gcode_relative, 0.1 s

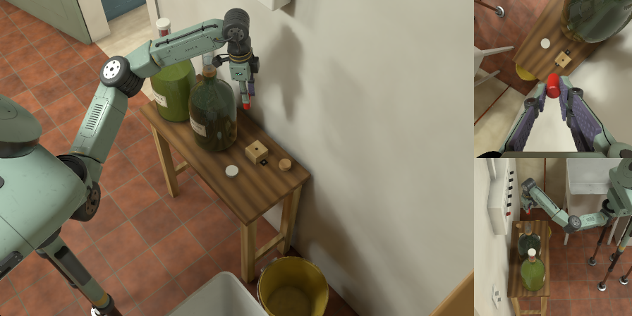R 777 -156 374, 4 -11 -99, 89 46 -2, 21. Base. Camera 36 -724 1365, 44 37 -82, 62 -78 -1

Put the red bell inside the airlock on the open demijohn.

G91 G1 X2.8 Y12.7 Z19.6 A-0.1 B0.0 C3.5 S0.2
